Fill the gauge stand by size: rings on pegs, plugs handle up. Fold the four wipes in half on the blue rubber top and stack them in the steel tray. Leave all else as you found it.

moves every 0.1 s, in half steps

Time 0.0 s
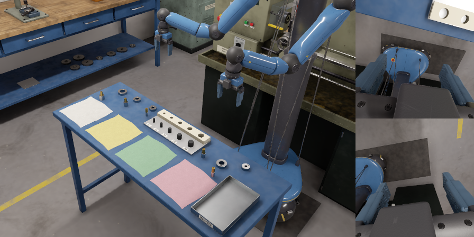C537 R486747744500600500425500566094e562705723 L566732590500600500425500566094e637699618

R500502500 L500502500
B501499500
B504497500
B508493500
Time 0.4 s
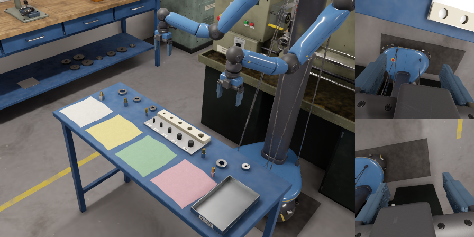C537 R485747744500600500425500566094e561705723 L565732590500600500425500566094e636699618

B513489500
B516486500
B519484500
B522481500
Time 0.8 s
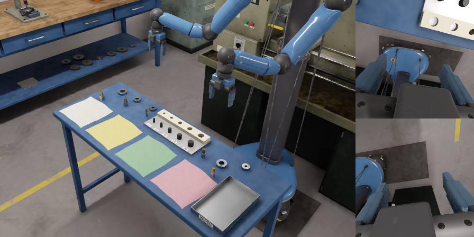C537 R475747742500600500425500566094e553705722 L554732589500600500425500566094e627699616

B526478500
B528476500
B530475500
B532473500
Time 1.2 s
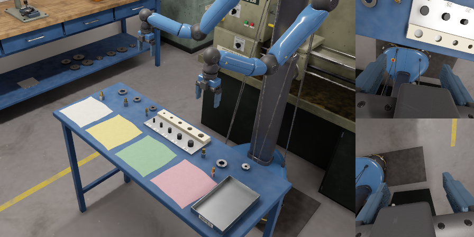C537 R458747740500600500425500566094e536705720 L538732586500600500425500566094e611699614

B534471500
B535470500
B535470500
B535470500
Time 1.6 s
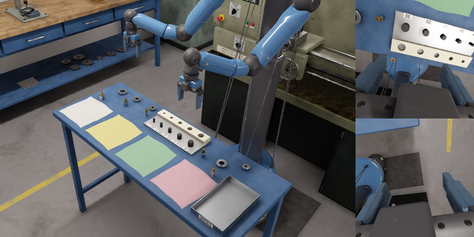C537 R437747737500600500425500566094e516705717 L517732583500600500425500566094e591699611

B535470500
B534471500
B533472499
B530473499
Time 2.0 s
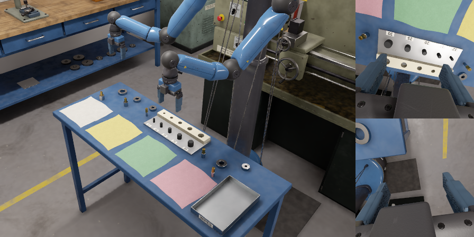C537 R414750732501600500425500567094e496706714 L493735579501600501426500567094e571700608

B526475500
B524478502
B524480499
B521485495
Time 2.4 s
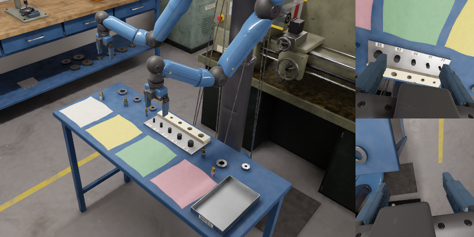C537 R401747729500600501424499565094e482707714 L482737577501600501424500565094e559704611

L507462523495500504500 B517491492
L495482497498500504500 B516493495
B514490502
L493506474501500504500 B511491504
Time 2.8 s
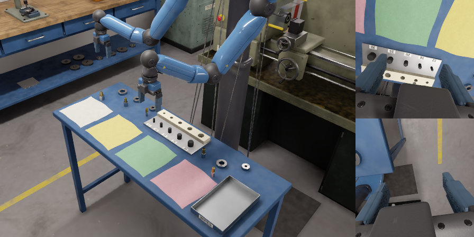C537 R395747731500600500426500567094e476707713 L474734577499600500426499567094e551703609

hold
L503488516497500505500
hold
L505488514
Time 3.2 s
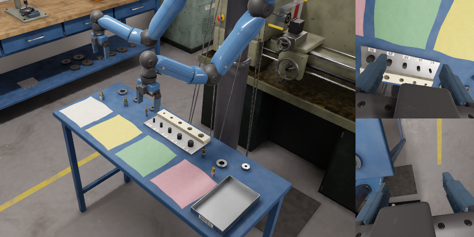C537 R394747731500600500425500567094e473707712 L473733578497600499425499567094e550704608

hold
L494502490
hold
hold
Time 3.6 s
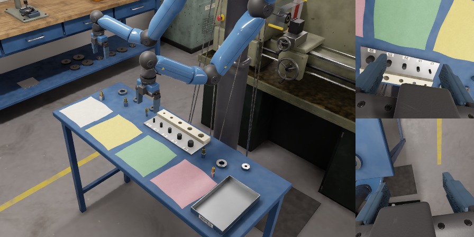C537 R394747730500600501425500566094e473707713 L472733576497600499425498566094e549704609

hold
hold
R511502498500500500486 L511498504498500501486
R517508486 L519506494
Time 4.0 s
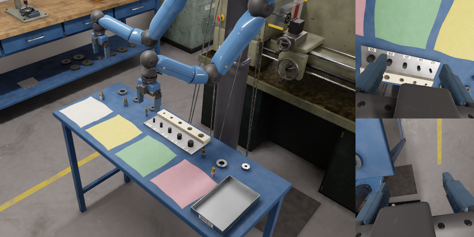C537 R395747730500600500425500566094e474707712 L474733577497600499425499566094e550704608

R523516472500500500500 L534518484
R531520460 L550524475
R542526450 L563526472
R550530448 L574526472500500500500
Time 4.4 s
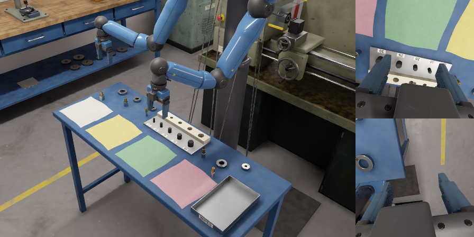C537 R402752719500600501425499566080e482712707 L485739571496600499425498566080e558709608

R552532447 L579528471
R551534445 L577532473500500497500
R549534444 L576534471
R548534442 L574534470
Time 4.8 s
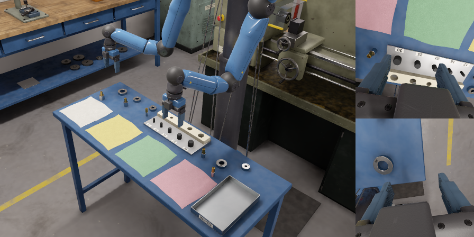C537 R414759706500600501425499566080e495717701 L503745564497600499425498566080e571714609

R548534442 L574532470
R548532445 L577532470
R543528452 L577532470499500498500
R538524462497500500500 L576532471
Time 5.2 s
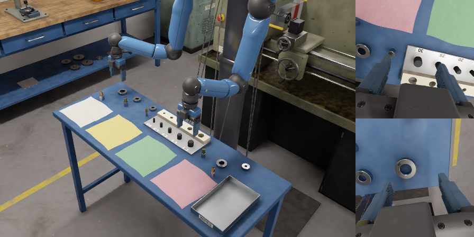C537 R423765694500600501425499566080e506719698 L519752557498600499425499566080e582718612

R526518475 L576532471
R515512487 L574534470500500497500
L574534470
R501504502 L576532468
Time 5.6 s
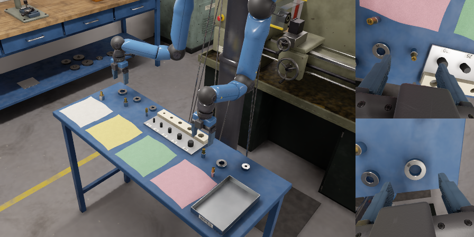C537 R426767691500600500425500566080e510720698 L536759550499600500425499567080e590719615

L577532470
L576532471
L568530475
L557526477499500498500
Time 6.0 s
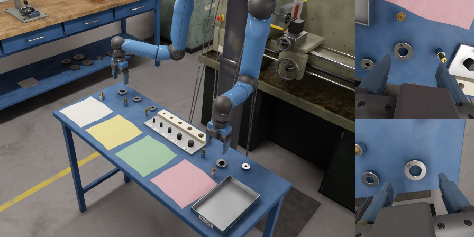C537 R426767691500600500425500566080e510720698 L551765543499600500425499566080e594720618

L541518483
L525512492
L513506499
hold
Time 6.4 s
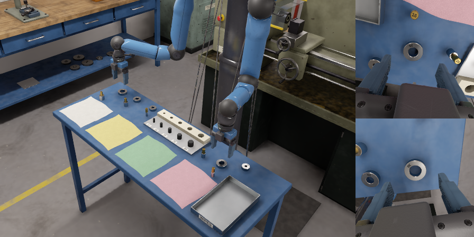C537 R426767691500600500425500566080e510720698 L556767541499600500425500567080e595720619

R502502506
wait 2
L503502500
L504504499
R502504506
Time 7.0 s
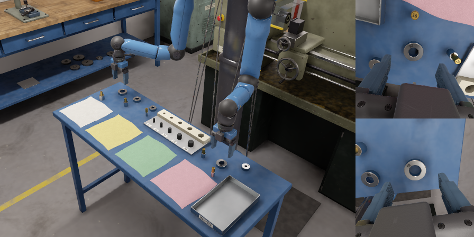C537 R426767691500600500425500566080e510720698 L556767541500600499425500567080e595720618

hold
hold
hold
R502510506500500500494 L505512503500500500490
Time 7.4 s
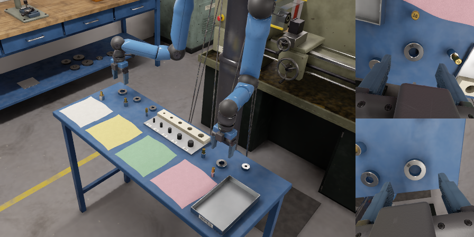C537 R426768691500600500425500566080e510720698 L556768541499600499425500567080e595720618

R504520507 L507522505
R505534506 L508534506
R507546508 L508544506
R505548509 L508548506502500499500
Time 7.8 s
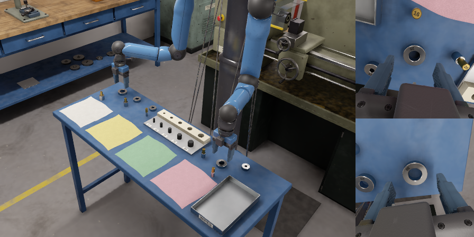C537 R427776692500600500425500566074e512720698 L557775542500600500425500567070e596720620

R505544509 L507546508
R505538506 L505540506
R504534505 L505534503
R501532504 L505532503
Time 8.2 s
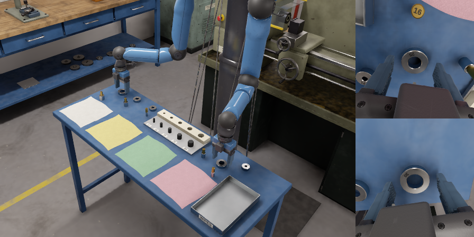C537 R427784692500600500425500566074e512720698 L557784542500600500425500567070e596720620

R501530504 L503530503
R503524503 L503526503
R503520503 L504520502
L504512502
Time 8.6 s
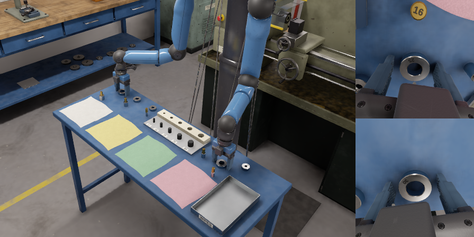C537 R427789692500600500425500566074e512720698 L558789542500600500425500567070e596720620

R502504506
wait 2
R501502504500500500460 L503502503500500500460
R501502504500500500460 L503502503500500500460
R503502503500500500460 L503502503500500500460
